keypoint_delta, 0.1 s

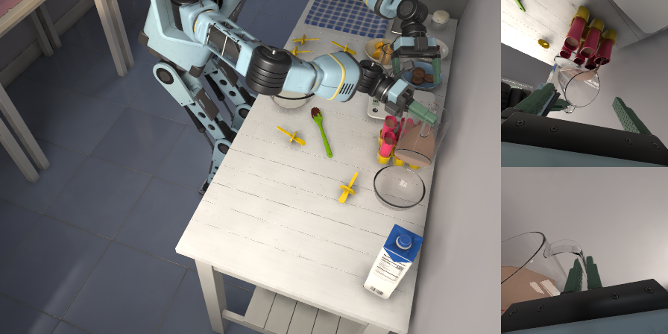R 459 807 770, 70 8 -71, -24 -91 -34, 10. L 482 847 968, 3 53 -85, 99 9 9, 110. Base. Camera 1057, -1 79 61, 100 1 0

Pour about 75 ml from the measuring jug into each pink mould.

R497498497498495497502513503 L500500500 B500500500
